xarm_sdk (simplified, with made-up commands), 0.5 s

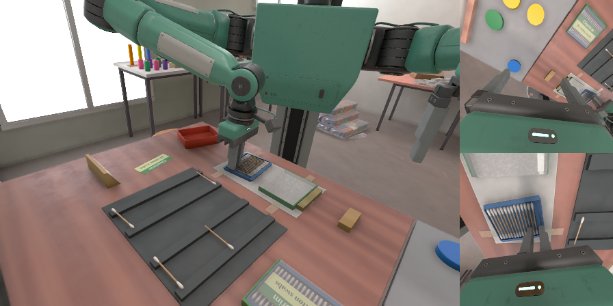R 430 -102 23, -2 -6 -100, 96 -26 0, 13. L 598 258 212, 0 0 -100, 0 -100 0, 110. Camera 946 56 351, -83 -28 -49, -35 94 6
right.set_servo_cartesian([430.3, -101.7, 22.9, 179.9, 3.8, 74.8])
right.set_gripper_position(99)
left.set_servo_cartesian([597.7, 258.1, 212.1, 180.0, 0.1, 0.0])
left.set_gripper_position(850)

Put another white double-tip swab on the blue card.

right.set_servo_cartesian([481.8, -131.1, 50.7, 180.0, 2.5, 73.5])
left.set_servo_cartesian([597.7, 258.2, 212.1, 180.0, 0.0, 0.0])
